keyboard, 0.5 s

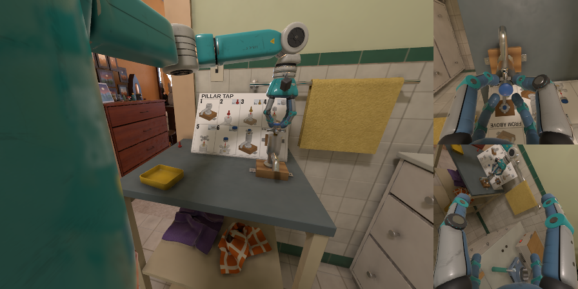R 452 -209 -201, -13 40 90, 97 -11 19, 126, tips 0 -73 123, 72 0 123, 0 72 123, -72 0 123. L 188 87 446, -1 100 -1, -90 -1 -44, 32, tips 0 23 123, 22 0 123, 0 -23 123, -22 0 123. Head 55 19. Camera 265, 0 33 94, 100 0 0

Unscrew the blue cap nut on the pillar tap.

L> x27 thumb 0 -8 0 index -7 0 1 middle 0 8 1 ring 5 0 0
